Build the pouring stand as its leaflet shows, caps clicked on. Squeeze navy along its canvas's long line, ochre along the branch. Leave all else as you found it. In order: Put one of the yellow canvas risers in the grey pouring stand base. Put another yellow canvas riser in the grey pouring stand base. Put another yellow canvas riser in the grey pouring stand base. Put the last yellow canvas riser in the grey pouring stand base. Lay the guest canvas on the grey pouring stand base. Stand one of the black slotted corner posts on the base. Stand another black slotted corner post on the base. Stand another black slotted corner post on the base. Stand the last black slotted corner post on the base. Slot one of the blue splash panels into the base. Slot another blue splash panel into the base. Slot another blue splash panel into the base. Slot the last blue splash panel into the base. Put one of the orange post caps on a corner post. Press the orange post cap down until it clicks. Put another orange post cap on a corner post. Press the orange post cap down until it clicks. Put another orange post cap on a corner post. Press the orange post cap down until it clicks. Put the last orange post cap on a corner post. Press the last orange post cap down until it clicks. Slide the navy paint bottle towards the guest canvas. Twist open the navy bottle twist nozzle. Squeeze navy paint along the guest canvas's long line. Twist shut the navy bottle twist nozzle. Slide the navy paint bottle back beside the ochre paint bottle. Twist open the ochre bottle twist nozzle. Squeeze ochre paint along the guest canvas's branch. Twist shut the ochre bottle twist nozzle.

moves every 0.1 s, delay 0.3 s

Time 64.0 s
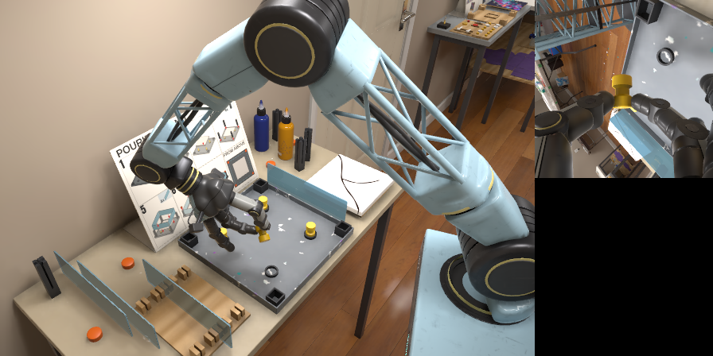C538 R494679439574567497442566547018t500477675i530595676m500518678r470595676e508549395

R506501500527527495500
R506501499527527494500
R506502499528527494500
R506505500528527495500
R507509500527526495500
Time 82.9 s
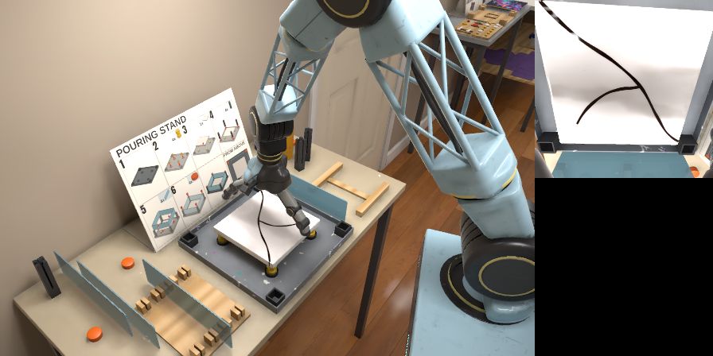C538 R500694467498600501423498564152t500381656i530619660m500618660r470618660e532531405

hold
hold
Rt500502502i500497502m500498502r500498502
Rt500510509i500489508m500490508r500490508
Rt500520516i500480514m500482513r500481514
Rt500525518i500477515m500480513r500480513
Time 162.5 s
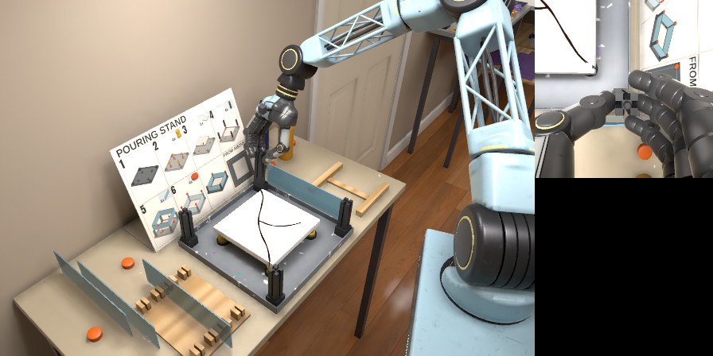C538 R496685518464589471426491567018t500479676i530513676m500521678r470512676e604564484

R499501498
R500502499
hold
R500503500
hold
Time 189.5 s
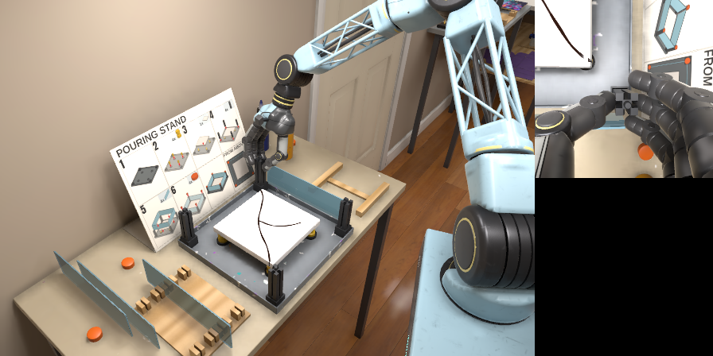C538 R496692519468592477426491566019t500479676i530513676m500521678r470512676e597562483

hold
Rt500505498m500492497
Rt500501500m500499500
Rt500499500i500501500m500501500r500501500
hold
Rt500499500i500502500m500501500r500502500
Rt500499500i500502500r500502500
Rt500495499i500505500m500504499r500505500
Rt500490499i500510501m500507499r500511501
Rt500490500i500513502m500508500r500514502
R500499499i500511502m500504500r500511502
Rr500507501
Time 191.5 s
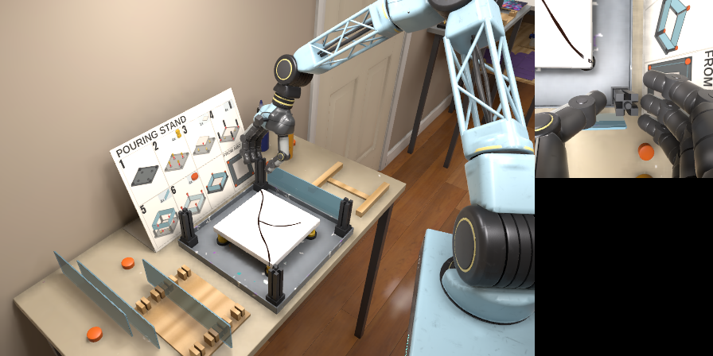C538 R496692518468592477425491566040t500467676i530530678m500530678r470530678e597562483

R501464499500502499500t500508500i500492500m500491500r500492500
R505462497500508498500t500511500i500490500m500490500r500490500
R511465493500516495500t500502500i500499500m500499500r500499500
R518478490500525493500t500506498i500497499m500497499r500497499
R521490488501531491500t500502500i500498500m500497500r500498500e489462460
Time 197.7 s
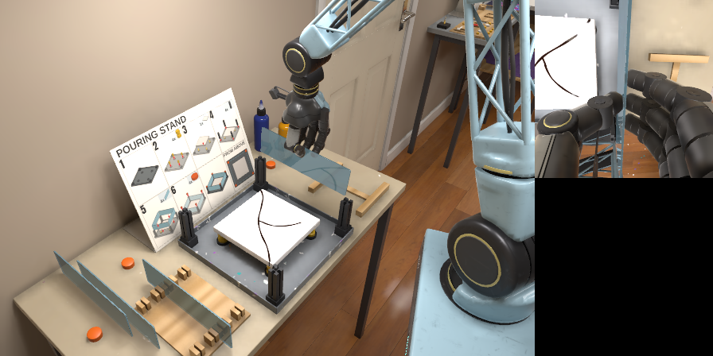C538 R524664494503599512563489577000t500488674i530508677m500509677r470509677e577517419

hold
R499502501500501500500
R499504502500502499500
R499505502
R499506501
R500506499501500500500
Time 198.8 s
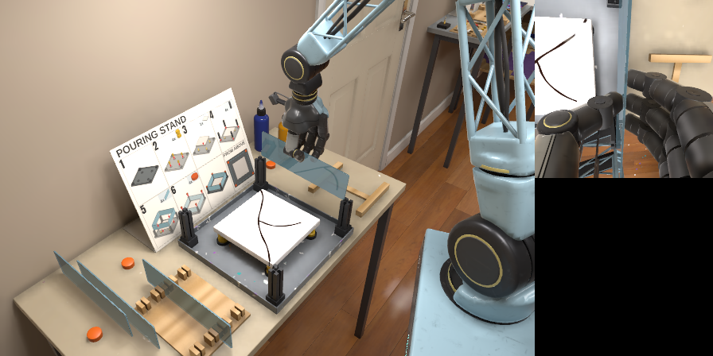C538 R523668495504599513564488576000t500488674i530508677m500509677r470509677e574519422

R498505501498500498500
R498505502498500498500
R498505502498500498500
R498506502499500498500m500489495r500486494
R498504501
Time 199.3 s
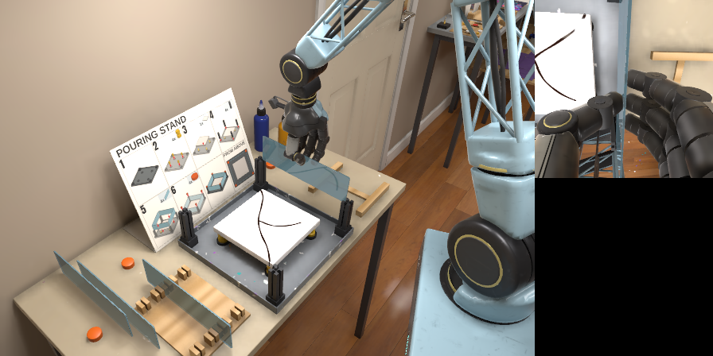C538 R524671494506599511564488576000t500488674i530508677m500509677r470509677e572520425

R499502500500500499500
hold
hold
hold
R500510500
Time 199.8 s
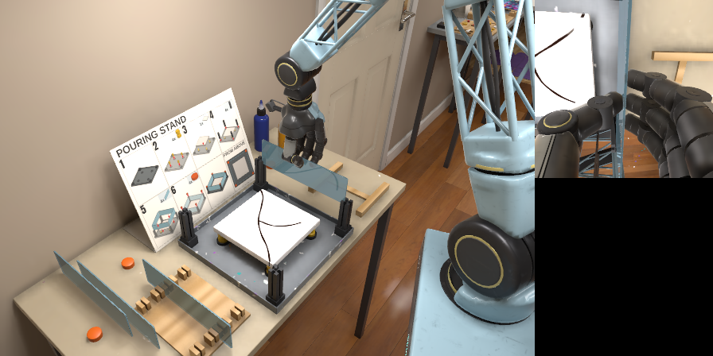C538 R523673495509599509564487576000t500488674i530508677m500509677r470509677e570522427

R500521500
R500528500
R500527500e492511517
R500526500e491511518
R500525500e490511516
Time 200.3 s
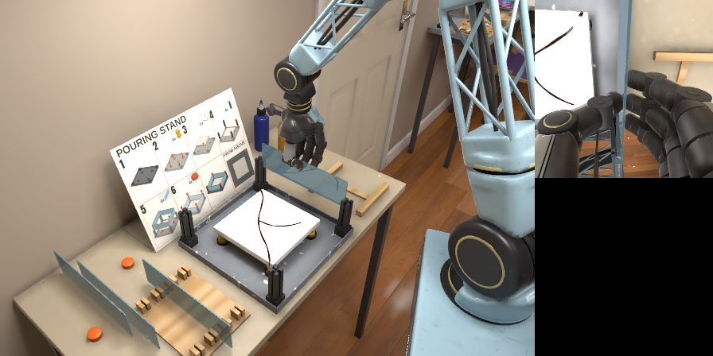C538 R523678495509599509564487576000t500488674i530508677m500509677r470509677e567524431

R500520500e490509511
R500514499500500500500
hold
R500501500
hold
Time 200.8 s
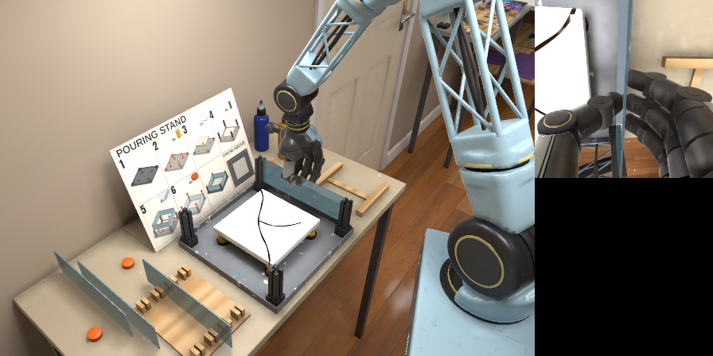C538 R523691495509599509564488576000t500488674i530508677m500509677r470509677e563529438

hold
Rt500512495i500493497m500495498r500493497
R500499501t500501500i500499500m500499500r500499500
Rt500499500i500501500m500501500r500501500
hold
Rt500500499i500501499m500501499r500501499
Rt500499500
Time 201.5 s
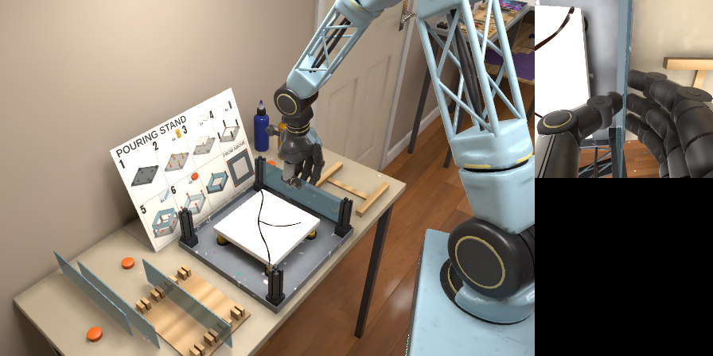C538 R523691495509599509564488576000t500486675i530510678m500510678r470510678e563529438

Rt500495500i500505500m500505500r500505500
Rt500493500i500507500m500507500r500507500
Rt500493501i500507501m500506501r500506501
R500495500t500497501m500504501
R500487499
R500477499
R500469499
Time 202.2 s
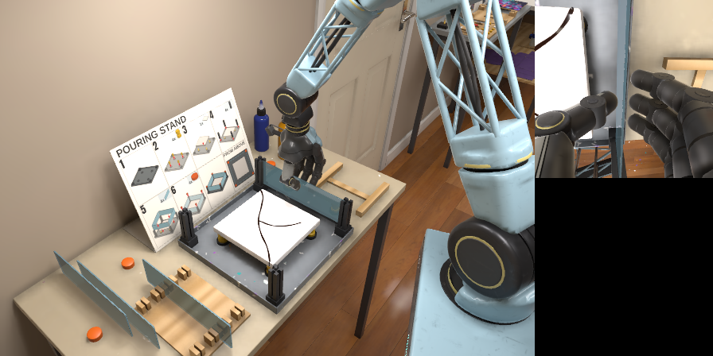C538 R523691495509599509564488576015t500479676i530517678m500517678r470517678e563529437

R496472494
R489482486
R477495472
R467503459499500500500
R460507450e483500487
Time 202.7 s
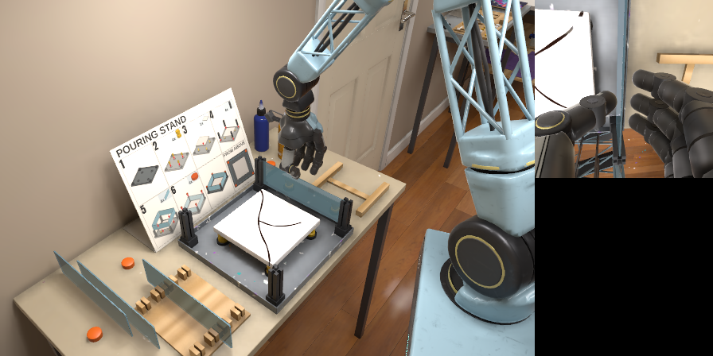C538 R521678493508599509564488576015t500479676i530518678m500518678r470518678e567524429

R458507447e481501487
R457507446e479502486
R457507445e478503485
R457506445499500501500e478504485
R457505445e477504485
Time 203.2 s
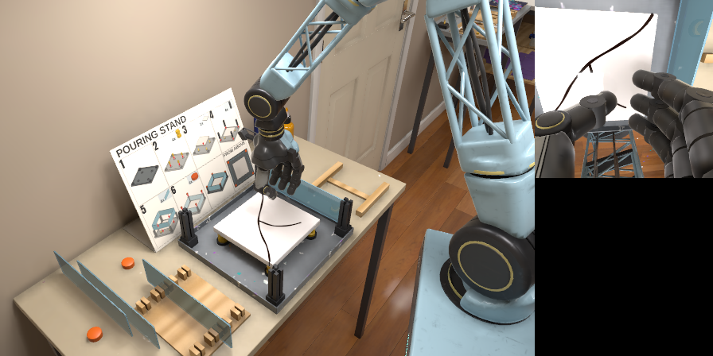C538 R502681469509599509564488576015t500479676i530518678m500518678r470518678e558524422

R456503445e476504485
R456503445500499501500e476506485
R456502446
R457501446
R457499446499500501500
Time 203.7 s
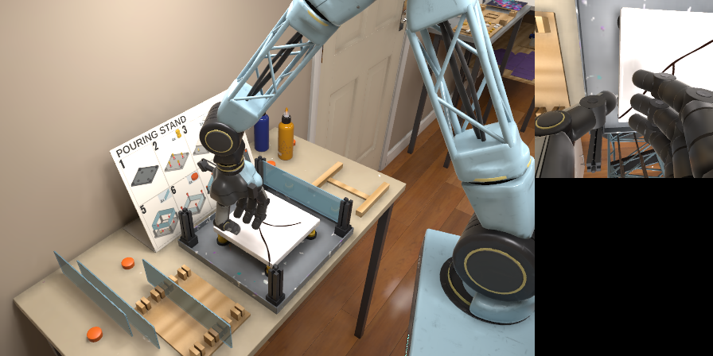C538 R479683441508599509564488576015t500479676i530518678m500518678r470518678e546526414

R458500446
R463501453e478510487
R470502462
R481506477499500501500
R491512489
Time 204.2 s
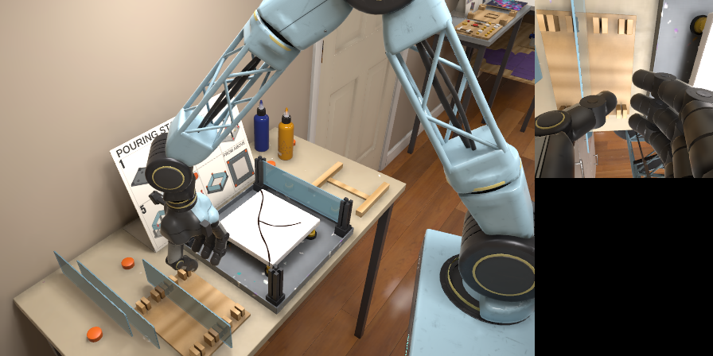C538 R460683416507599509564489576015t500479676i530518678m500518678r470518678e535530406

R498512498
hold
hold
R501500500
hold
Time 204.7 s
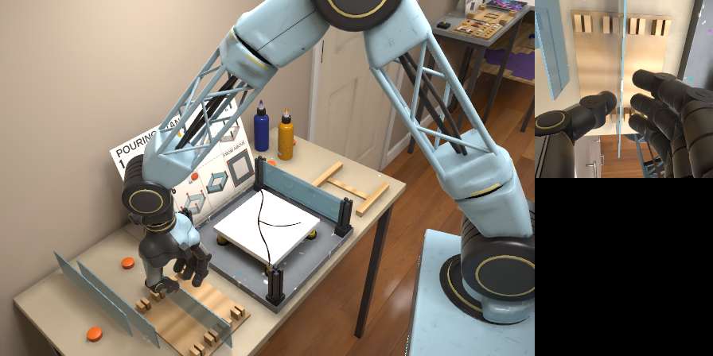C538 R453688407507599508564490577015t500479676i530518678m500518678r470518678e527534403

hold
R500512500
R500523500500499500500
R500527500
R500520500
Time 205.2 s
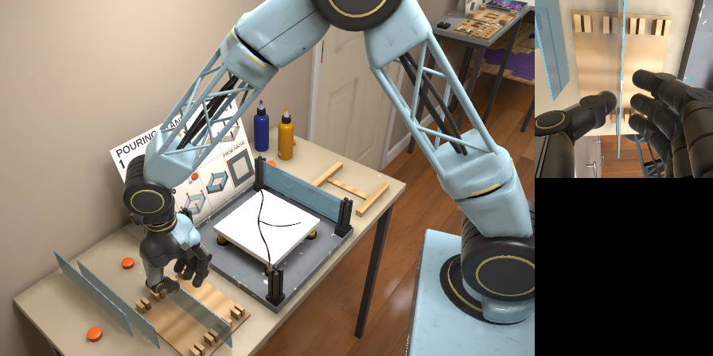C538 R453689407506600508564490577015t500479676i530518678m500518678r470518678e527535403

R501510500
hold
R500500500
Rt500502500i500499500m500499500r500499500
Rt500505500i500496500m500495500r500496500
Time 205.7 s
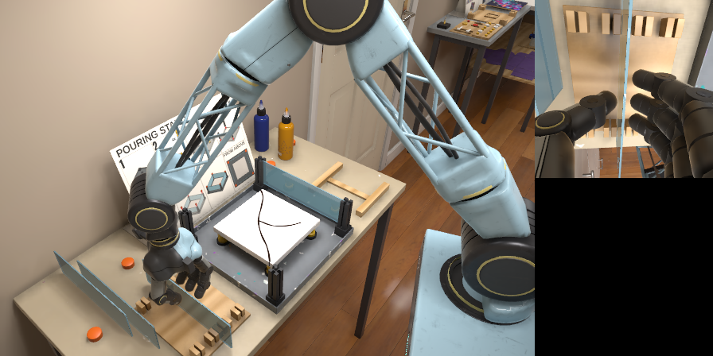C538 R453698407507599508563490577015t500479676i530518678m500518678r470518678e521539403

Rt500505500
Rt500505500i500495500m500495500r500495500
Rt500505500i500495500m500495500r500495500
Rt500505500i500495500m500495500r500495500
Rt500505500i500495500m500495500r500495500
Rt500501500i500499500m500499500r500499500
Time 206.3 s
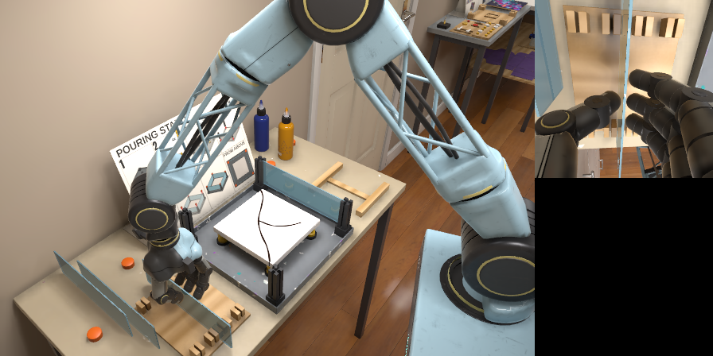C538 R453698407506599508563490577005t500485676i530513678m500513678r470513678e521539403

Rt500510495i500496498m500495498r500496498
Rt500520489i500491495m500490495r500491495
Rt500526485i500487494m500486493r500487494
Rr500487494
Ri500487494r500487494
Rm500486494
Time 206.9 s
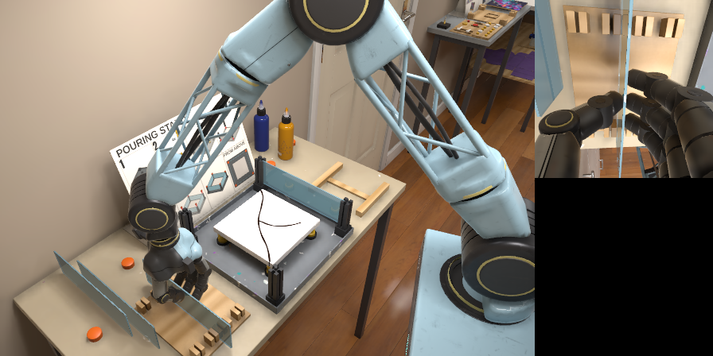C538 R453698407506599508563490577000t500489675i530509677m500509678r470509677e521539403

hold
R500499500
R500494500
R500487500
R500477500e514489501
R501468501e520485501
R502457506500497500500e527481501
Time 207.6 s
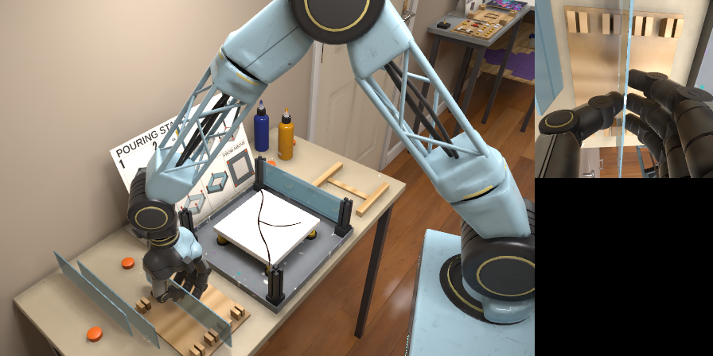C538 R453696407506599508563490577000t500489675i530509677m500509678r470509677e523538403

R503450513500493500500e533479502
R507454530500484500500
R511464546500476500500
R513472556500471501500
R514475558500469501500
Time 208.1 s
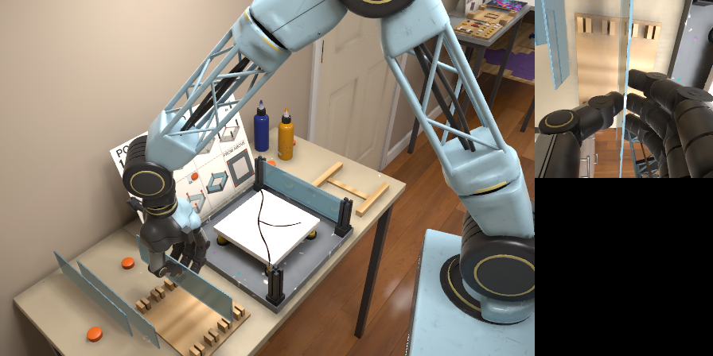C538 R454677411505600509558490581000t500489675i530509677m500509678r470509677e533530404

R514478558500468501500
R514481558500469501500e527496525
R513485558500469501500e525498527
R514488558500469501500e522501527
R514492558500469501500e520503528
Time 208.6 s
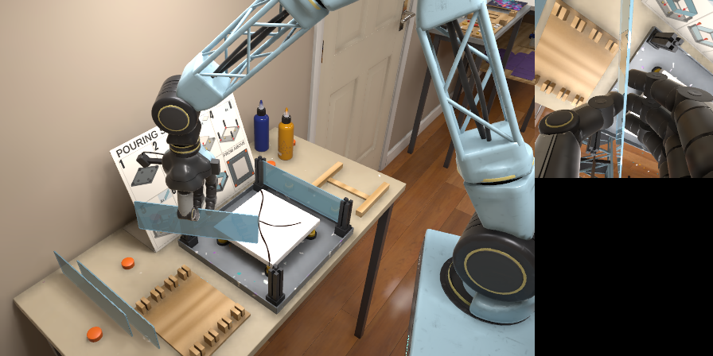C538 R461662442498600509504491600000t500489675i530509677m500509678r470509677e552524415

R513496558501470501500e518506531
R513498558501469501500
R513499559500468502500
R513501557500470502500
R511505545500477501500
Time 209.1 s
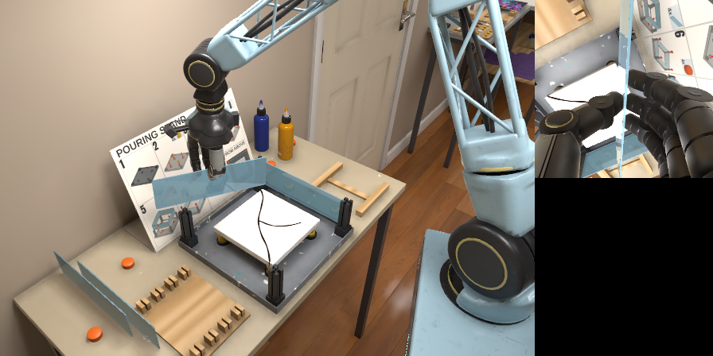C538 R467659468492599507456490589000t500489675i530509677m500509678r470509677e561525427

R507510530500484500500
R503514513500492500500
R501515505
R500510499
R500504498501500500500
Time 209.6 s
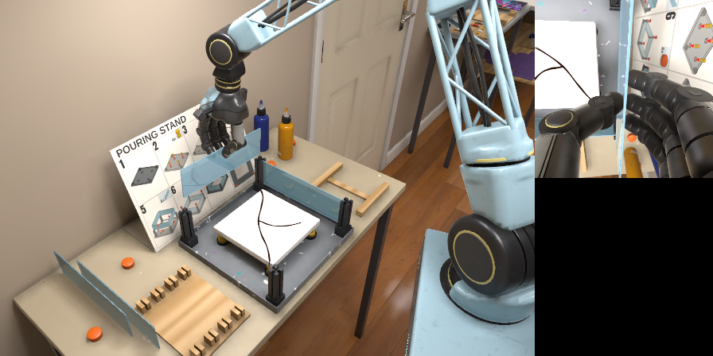C538 R472661491489599502424490564000t500489675i530509677m500509678r470509677e567531444

hold
R500499500
hold
hold
R500501500500500501500
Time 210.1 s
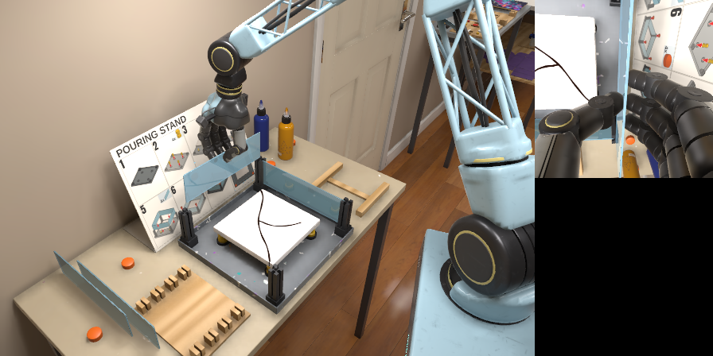C538 R472665491488599503424489564000t500489675i530509677m500509678r470509677e567533446

R499503499e503501504
R499505499500500501500
R499506500
R500506500
R500505500
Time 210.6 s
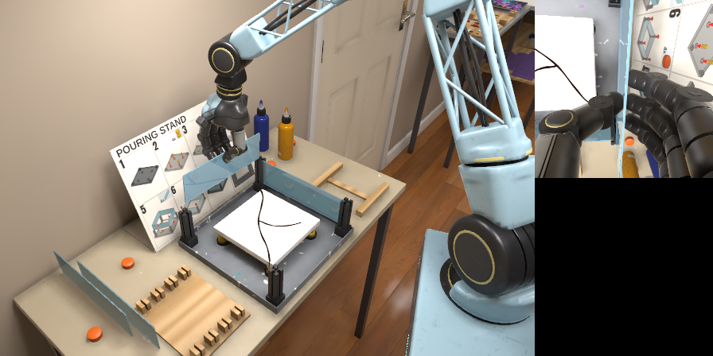C538 R472666491487599503424488564000t500489675i530509677m500509678r470509677e567533447

R501504501
R502504502
R502504502501500500500
R501505500502500499500
R499505498503500498500
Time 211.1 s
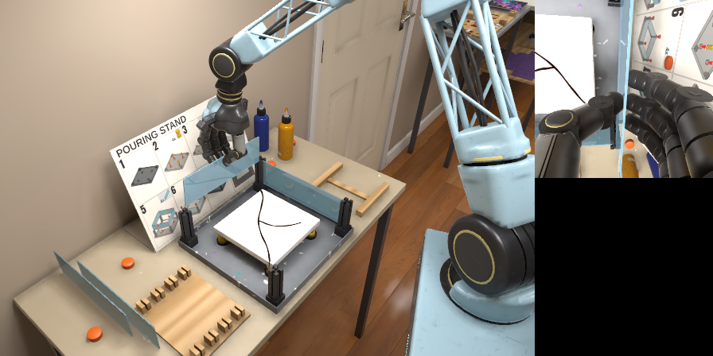C538 R472669491487599503424488564000t500489675i530509677m500509678r470509677e566534448

R498505497503500498500
R498505498502500498500
R498505498502500498500
R498504498
hold
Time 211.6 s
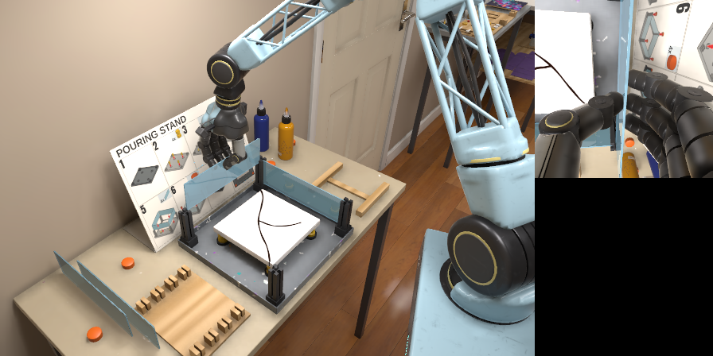C538 R472671491489599506424488563000t500489675i530509677m500509678r470509677e564534447

hold
hold
hold
R500511500t500524487m500485493
R500521500
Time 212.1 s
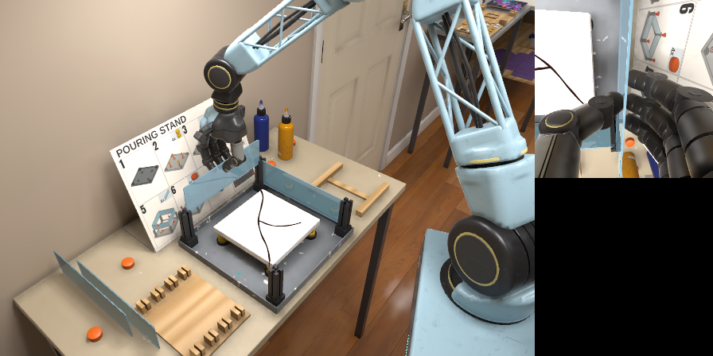C538 R471672490491599508423488563000t500489675i530509677m500509678r470509677e562534446

R500528500
R500527500501500500500
R500526500
R500525500
R500520500
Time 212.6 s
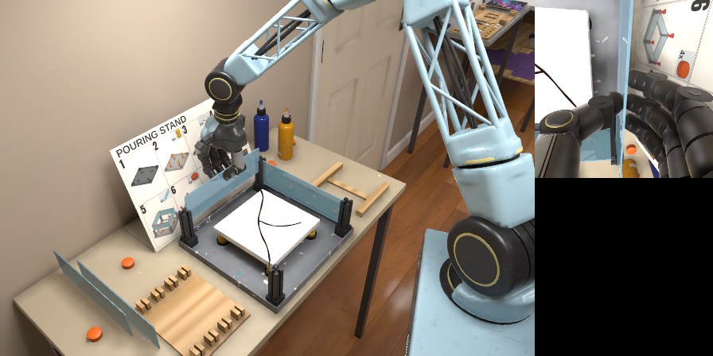C538 R471682490491599508423488563000t500489675i530509677m500509678r470509677e558538450

R500513500e496507506
R500506500
hold
hold
Rt500518491i500491496m500489495r500490496
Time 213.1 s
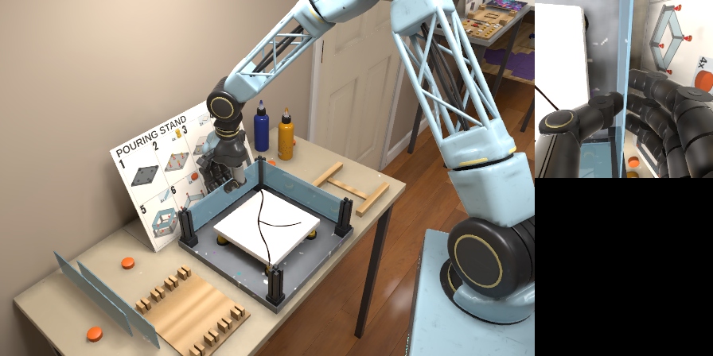C538 R471691490491599508423488563000t500489675i530509677m500509678r470509677e554542453

R499499500t500506498i500497499m500496499r500496499
Rt500499500i500501500m500501500r500501500
hold
Rt500500499r500501499
Rt500500499i500501500m500501500
R500500500t500498500i500503500m500503500r500503500
Rt500493500i500507500m500507500r500506501
Rt500492500r500506501
R500495500
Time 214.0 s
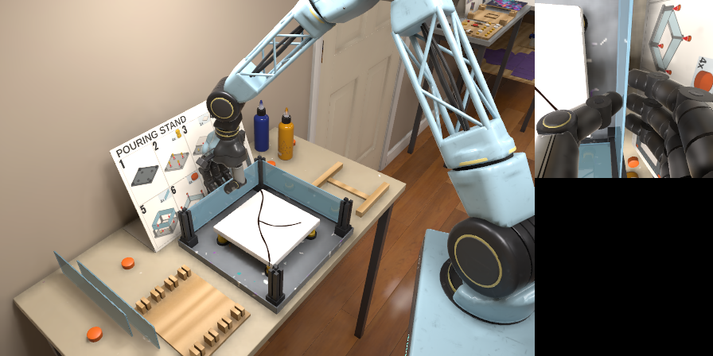C538 R471691490491599508423488563001t500486675i530511678m500511678r470511677e554542452

R500488500t500498500m500502500
R500478500r500501500
R500470500
R498471494499503500500
R494479484499507500500
